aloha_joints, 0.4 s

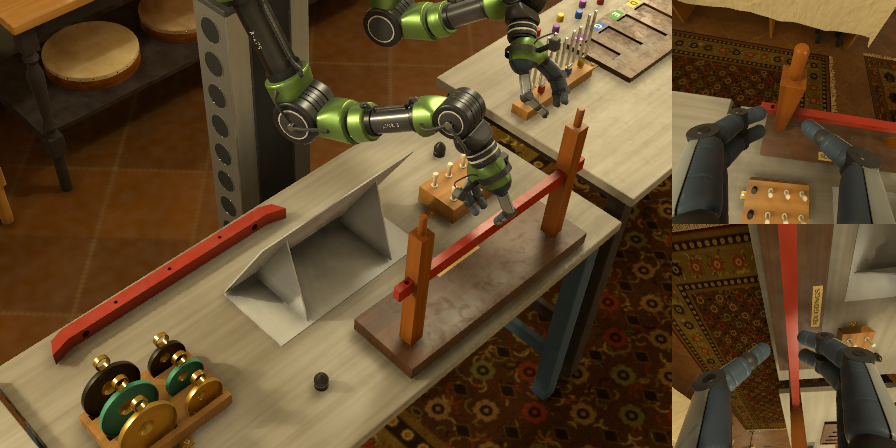R joints -17 21 97 -6 -76 -159, 625 -51 288, 2 15 -99, -100 4 -2, 30, tips 0 -24 145, 12 23 146, -12 23 147. L joints 15 -2 127 51 -90 77, 553 230 353, 70 -2 -71, 1 -100 4, 38, tips 0 28 145, 12 -27 146, -12 -27 146. Torso joints 693. Base. Camera 1314 -1160 1587, -49 49 -72, 70 71 1
[0.263, -0.042, 2.225, 0.889, -1.578, 1.339, 0.30, 0.000, 0.028, 0.145, 0.012, -0.027, 0.146, -0.012, -0.027, 0.146, -0.288, 0.358, 1.699, -0.102, -1.333, -2.775, 0.24, 0.000, -0.024, 0.145, 0.012, 0.023, 0.146, -0.012, 0.023, 0.147, 0.693, 0.000, 0.000, 0.000]

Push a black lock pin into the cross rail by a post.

[0.382, -0.081, 2.131, 0.849, -1.704, 1.730, 0.26, 0.000, 0.024, 0.145, 0.012, -0.025, 0.146, -0.012, -0.025, 0.146, -0.289, 0.370, 1.696, -0.109, -1.341, -2.781, 0.24, 0.000, -0.024, 0.145, 0.012, 0.023, 0.146, -0.012, 0.023, 0.147, 0.693, 0.000, 0.000, 0.000]
